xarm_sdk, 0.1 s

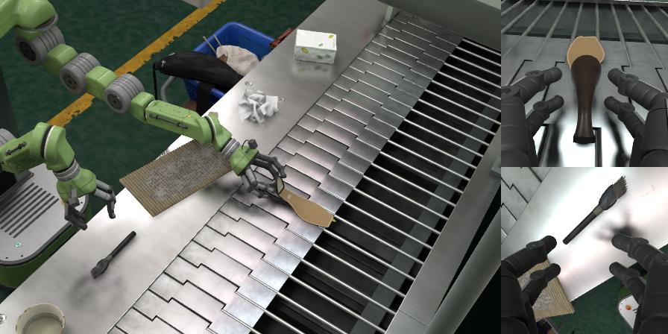R 678 -200 924, 37 11 -92, -62 -72 -33, 60, tips 18 -38 147, 18 38 146, -18 38 146, -18 -38 146. L 956 231 833, 93 5 -37, 5 -100 0, 50, tips 18 33 147, 18 -33 146, -18 -33 146, -18 33 146. Camera 1450 -866 2230, -31 59 -74, 84 54 8
right.set_servo_cartesian([678.1, -200.3, 923.8, -160.3, -11.4, -44.7])
right.set_gripper_position(402)
right.move_thumb(18.4, -37.8, 146.8)
right.move_index(18.4, 37.8, 146.5)
right.move_middle(-18.4, 37.8, 146.5)
right.move_ring(-18.4, -37.8, 146.5)
left.set_servo_cartesian([955.7, 230.6, 833.4, 179.5, -68.2, 3.5])
left.set_gripper_position(335)
left.move_thumb(18.4, 32.9, 146.8)
left.move_index(18.4, -32.7, 146.4)
left.move_middle(-18.4, -32.7, 146.4)
left.move_ring(-18.4, 32.7, 146.4)

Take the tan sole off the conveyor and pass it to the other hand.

right.set_servo_cartesian([678.3, -200.2, 923.6, -160.3, -11.5, -44.7])
right.set_gripper_position(403)
right.move_index(18.4, 38.4, 146.4)
right.move_middle(-18.4, 38.4, 146.4)
right.move_ring(-18.4, -38.4, 146.4)
left.set_servo_cartesian([954.4, 229.7, 834.3, 179.5, -68.2, 3.5])
left.move_index(18.4, -32.6, 146.6)
left.move_middle(-18.4, -32.6, 146.6)
left.move_ring(-18.4, 32.6, 146.6)
